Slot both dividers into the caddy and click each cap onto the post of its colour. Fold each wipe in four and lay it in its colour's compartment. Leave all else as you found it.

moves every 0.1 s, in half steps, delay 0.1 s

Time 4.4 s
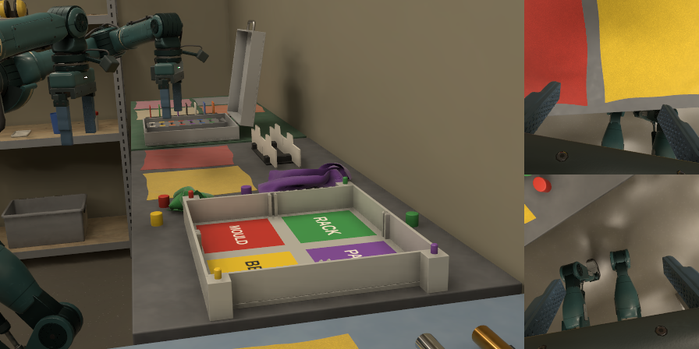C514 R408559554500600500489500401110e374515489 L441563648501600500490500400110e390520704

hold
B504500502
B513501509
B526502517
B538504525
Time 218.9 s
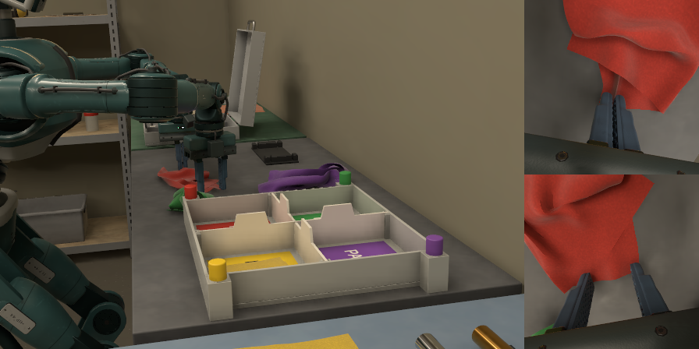C514 R466602602498600500590502544038e450537531 L444601654500600500402500481002e408538720

R500506500499500498500
hold
R500506500500500500495
hold
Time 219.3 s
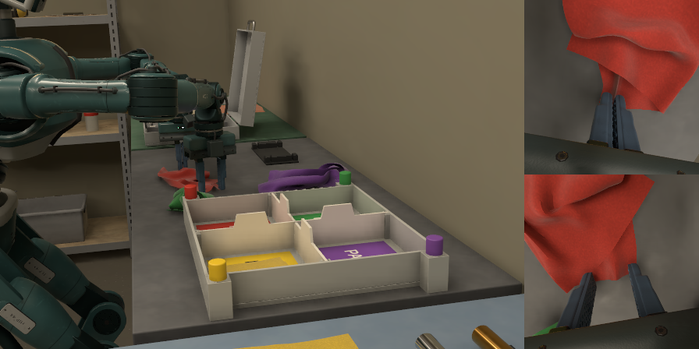C514 R466602602498600499590502544033e450537531 L444601654500600500402500481002e408538720

hold
hold
R500506500500500500495
hold
hold
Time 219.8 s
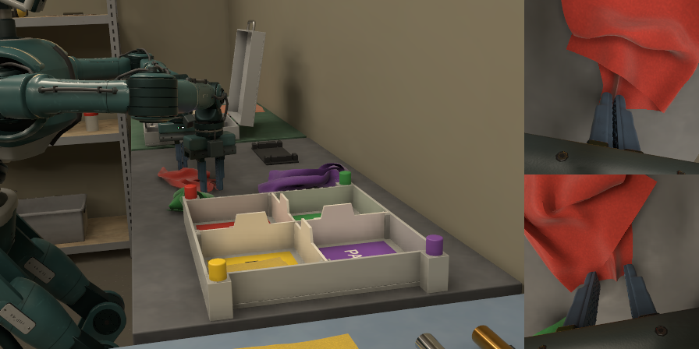C514 R466602602498600500590502543028e450537531 L444601654500600500402500481002e408538720

hold
R502506499500500500494
hold
hold
hold
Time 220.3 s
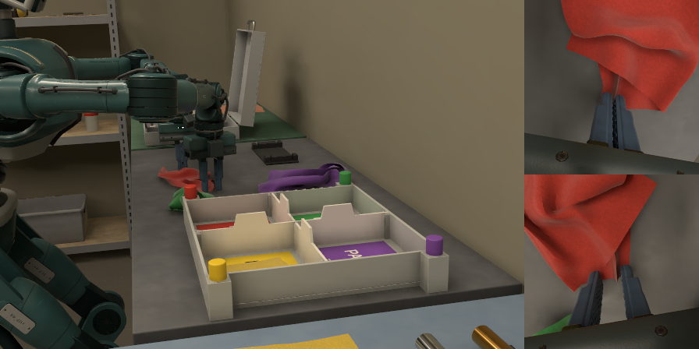C514 R466602602498600500590502544022e450537530 L444601654500600500402500481002e408538720

R500506500499500498495
hold
hold
hold
R500506500500500500495
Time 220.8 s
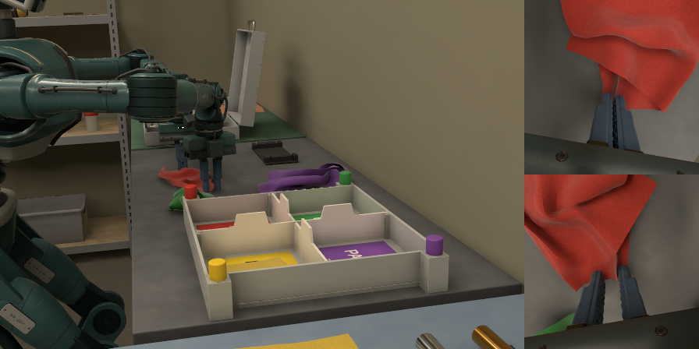C514 R466602602499600500590501544017e450537530 L444601654500600500402500481002e408538720

hold
hold
hold
R502506499498500501496
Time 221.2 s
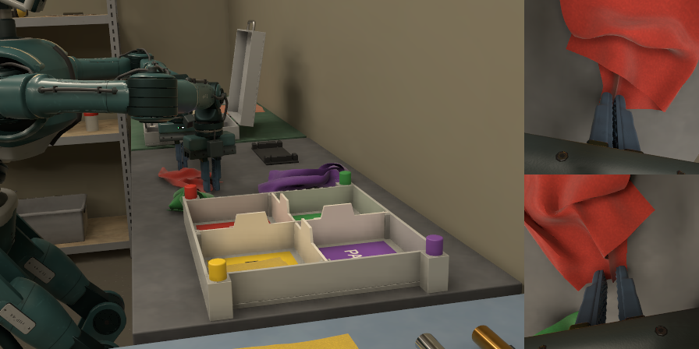C514 R466602602499600500590501543013e450537530 L444601654500600500402500481002e408538720

hold
R500506500
hold
R500506500500500500495
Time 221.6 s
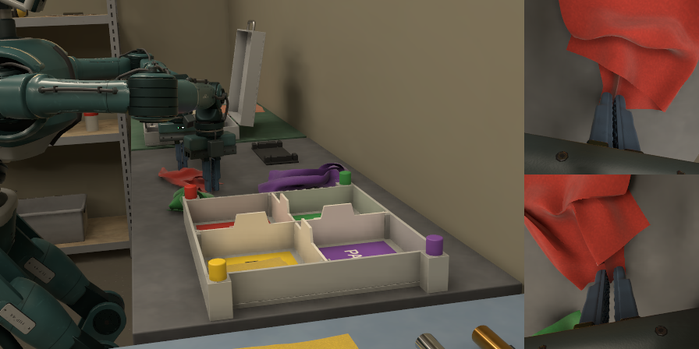C514 R467602602498600499590502543007e450537531 L444601654500600500402500481002e408538720

hold
hold
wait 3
R499492498 L498496501
R497478499 L498482501
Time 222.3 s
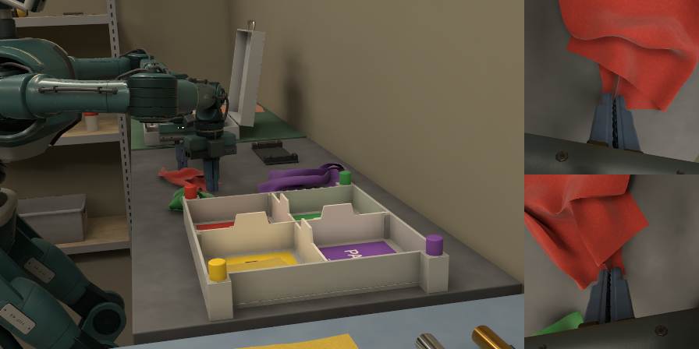C514 R467602602498600499590502543002e450536531 L444601654500600500402500481002e408538720

R497460502 L498462501
R493448504 L497450502
R484446505500504500500e498464501 L491448508
R475448508500506500500e498466501 L487448513e486470511
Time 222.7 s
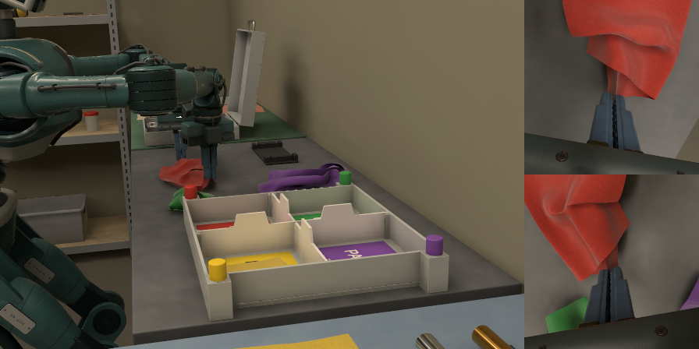C514 R465592603498600499591502542002e450531530 L443591655500600500402500481002e407534721

R470450511500508500500 L483450515
R470450511500508500500 L483450515
R470452511500508500500 L482450516
R468452512500508500500 L482450516
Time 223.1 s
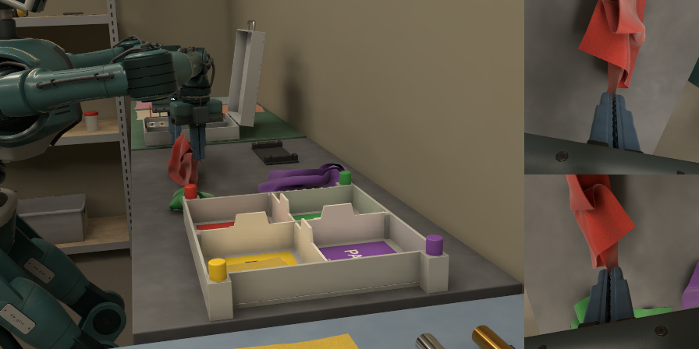C514 R458581605499600500593501537002e449526531 L439580658500600500402500481002e402528724

R470450511500508500500 L480452514
R470450511500508500500 L480452514
R468452510500508500500 L482452516
R470452511500508500500 L483450515
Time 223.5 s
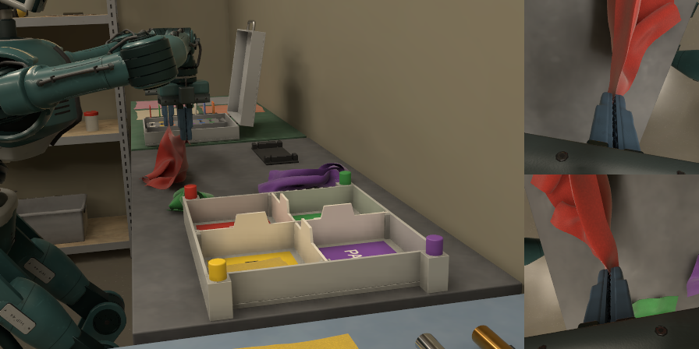C514 R452570608499600500595501531002e449520533 L435569662500600500402500481002e398524727

R470452511500508500500e495466515 L482450516
R470452511500508500500e494464513 L482450516
R467452511500508500500e494468513 L482452516
R467452511500508500500e492468514 L483452515
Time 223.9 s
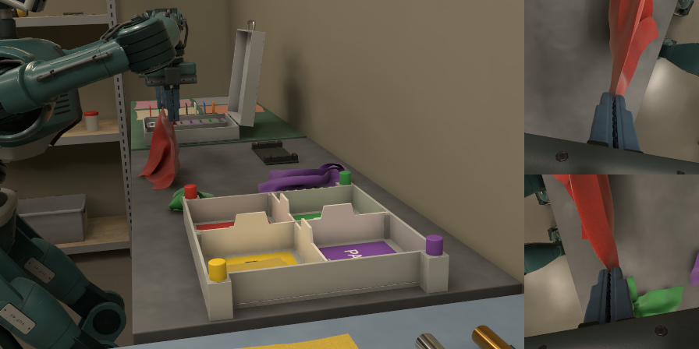C514 R445559610500600500597500525002e448513536 L431558665500600500402500481002e394520729

R470452511500508500500 L483452515
R471452510500506500500 L483452515
R477460509500506500500 L487462513e483478503
R483474506 L489472509e488484503
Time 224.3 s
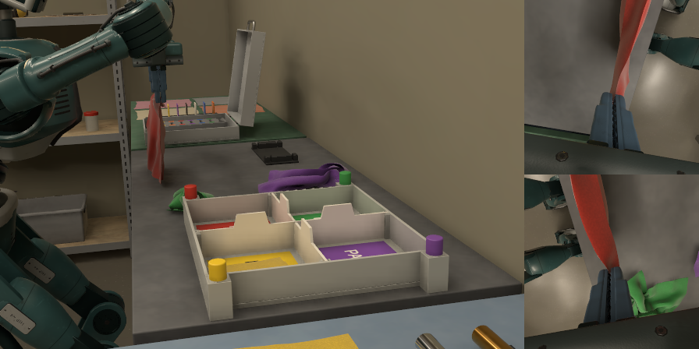C514 R439549612500600500598500520002e446507539 L427548668500600500402500481002e390516730

R490488503501502502500 L495486503
L498496501
hold
hold
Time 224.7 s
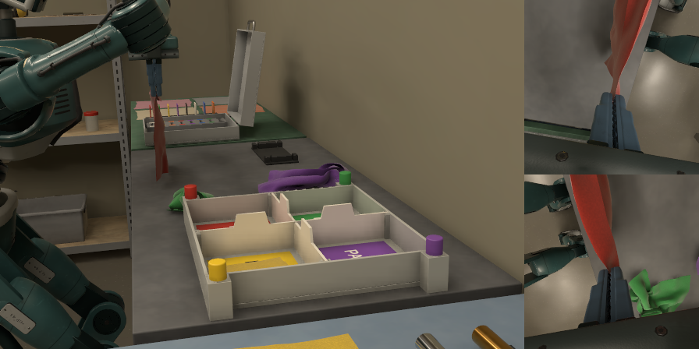C514 R438547613500600500598500519002e446506540 L427546669500600500402500481002e390515730

R500500500
hold
hold
hold
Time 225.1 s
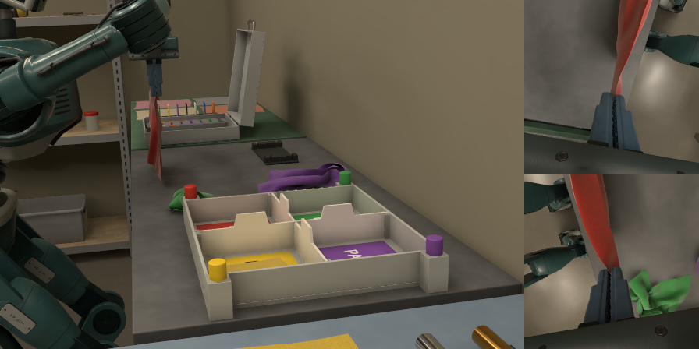C514 R438547613500600500598500519002e446506540 L427546669500600500402500481002e390515730

hold
hold
hold
hold
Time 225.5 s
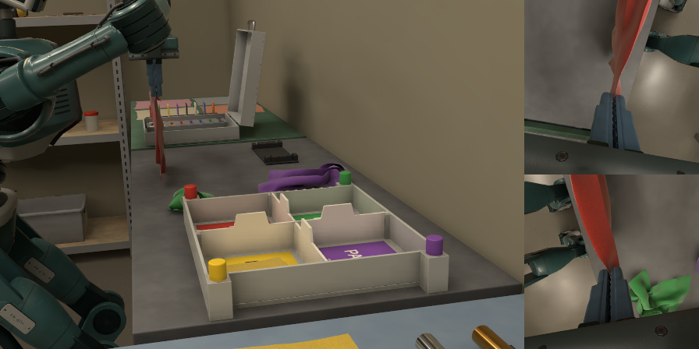C514 R438547613500600500598500519002e446506540 L427547669500600500402500481002e390515730

hold
hold
hold
hold
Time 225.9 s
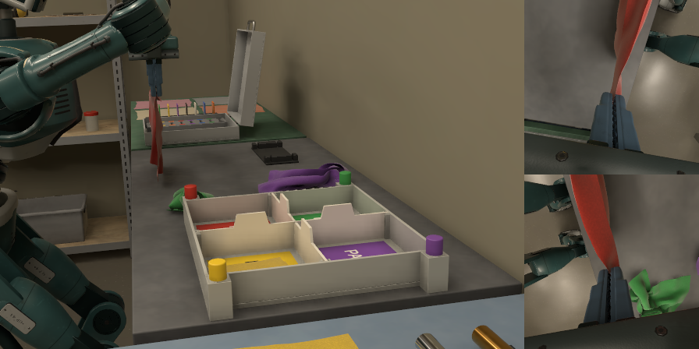C514 R438547613500600500598500519002e446506540 L427547669500600500402500481002e390515730

R502510499 L503512501
R506522499 L504524502
R512536500 L510534505
R520542502 L518540506
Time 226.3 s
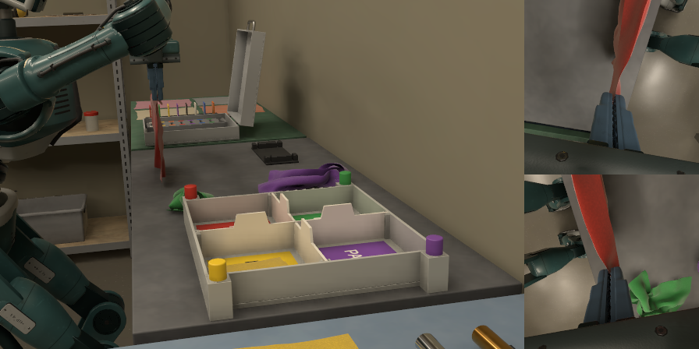C514 R439552613500600500598500519002e447508539 L428551669500600500402500481002e390518731

R528542504 L527542507
R536536506 L535538507
R539534507 L539534507
R540536508 L540536508
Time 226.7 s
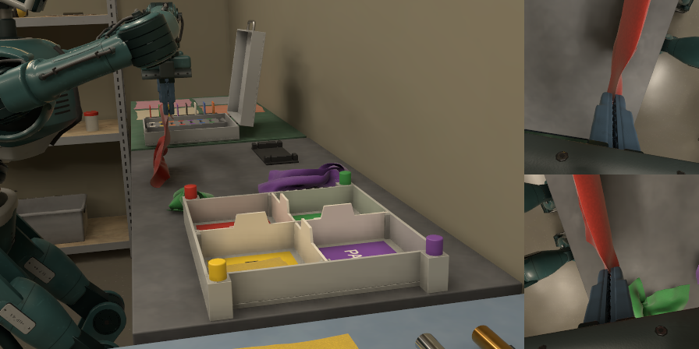C514 R446560614499600500598501519002e448513539 L435559671499600500402499481002e392522730

R540536508 L540536508
R540534508 L539534507
R537534508e504512507 L537534508e512508493
R537536508 L537536508
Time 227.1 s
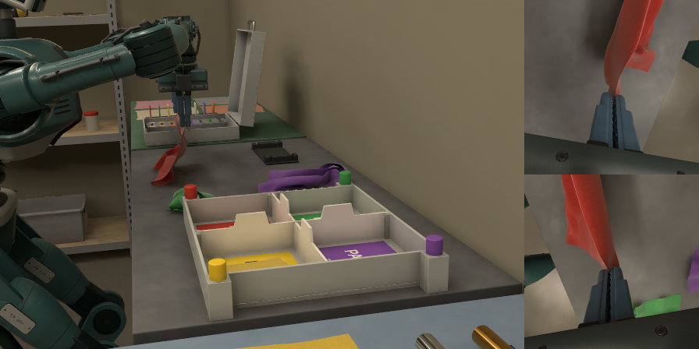C514 R454568615499600500598501519002e450518541 L443567673499600500402499481002e395525729

R537536508 L537536508
R537538508 L537538508
R537536508 L537538508
R537536508 L536536506
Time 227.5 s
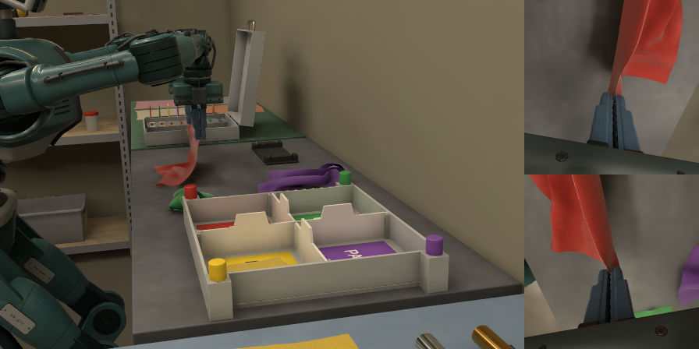C514 R463576617499600500598501519002e451522543 L451575674499600500402499481002e399528727

R536538506 L536536506
R536538506 L537538508
R537538508 L536538509
R537536508 L535538507
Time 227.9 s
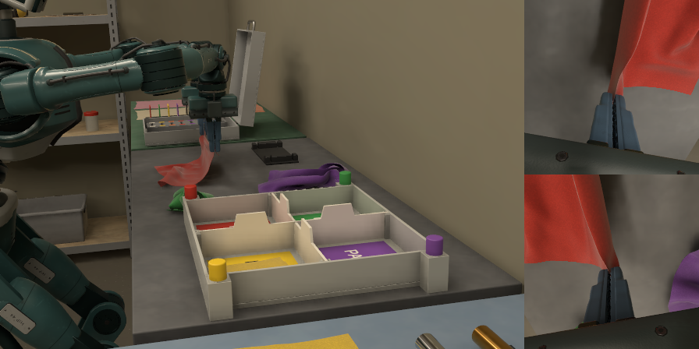C514 R471584619499600500598501520002e452527546 L459584676499600500402499481002e402532725

R536538506499502498500 L536536506
R535538507 L536538506
R535538507 L536538509e515510486
R537538508502500499500 L536538509
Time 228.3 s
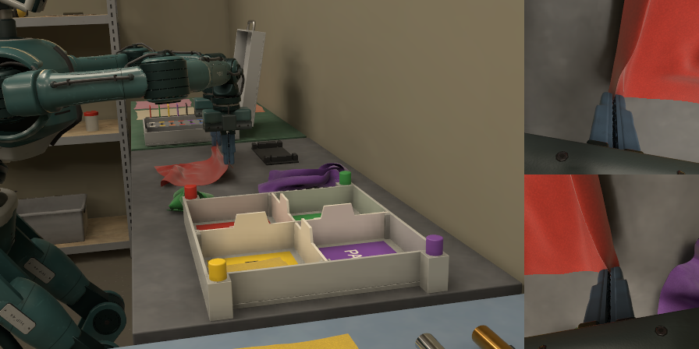C514 R478593620500600499598500519002e453532551 L467592677499600500402499481002e406535721

R537538508 L537536508501500497500
R536536506e501512525 L536536506
R529528506e501510521 L529528506
R521518504 L521520504
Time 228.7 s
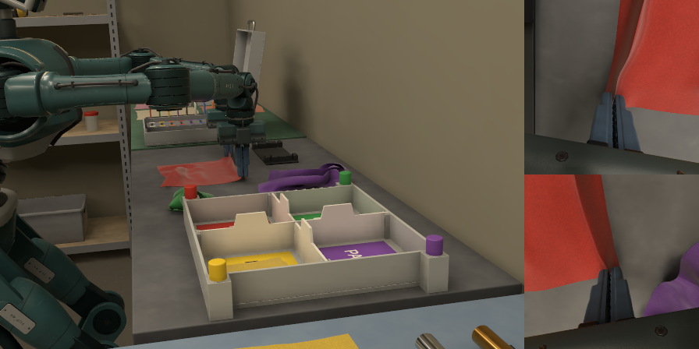C514 R486600621500600500598500519002e453536555 L475599679500600500402500481002e410538717

R511510503 L511510503
hold
R500500500
hold
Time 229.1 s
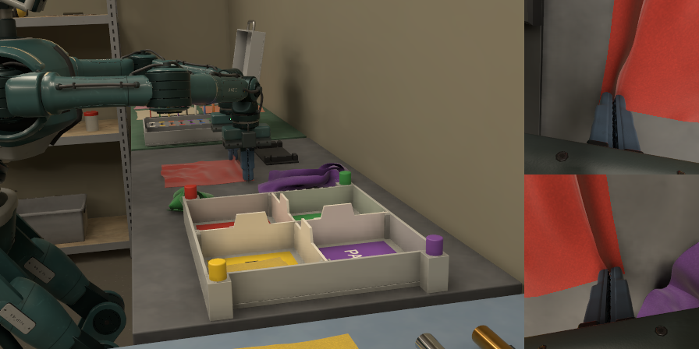C514 R487601622500600500598500519002e453537556 L476601679500600500402500481002e411539717

hold
hold
R505502501500500500511 L507502500500500500511
R513502502500500500523 L513502502500500500523
R514502503 L514502501
